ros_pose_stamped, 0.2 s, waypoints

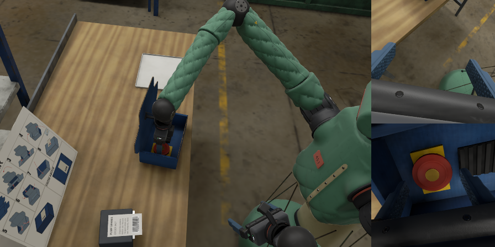R 745 -266 921, 0 0 -100, -37 -93 0, 80. L 562 175 1124, 17 -72 -67, -96 -28 6, 110. Base. Camera 917 520 2019, -21 -61 -76, -97 21 10
right_pose: {position: {x: 0.7450, y: -0.2663, z: 0.9209}, orientation: {x: 0.982, y: -0.191, z: -0.001, w: 0.002}}
right_gripper: {position: 0.0802}
left_pose: {position: {x: 0.5623, y: 0.1752, z: 1.1239}, orientation: {x: 0.739, y: -0.539, z: 0.307, w: 0.261}}
left_gripper: {position: 0.1100}
base: {forward: 0.0000, left: 0.0000, turn_left: 0.000}

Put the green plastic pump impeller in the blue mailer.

right_pose: {position: {x: 0.7232, y: -0.3019, z: 0.9512}, orientation: {x: 0.982, y: -0.187, z: -0.001, w: 0.003}}
left_pose: {position: {x: 0.5610, y: 0.1759, z: 1.1243}, orientation: {x: 0.739, y: -0.540, z: 0.307, w: 0.261}}
base: {forward: 0.0000, left: -0.0001, turn_left: 0.000}
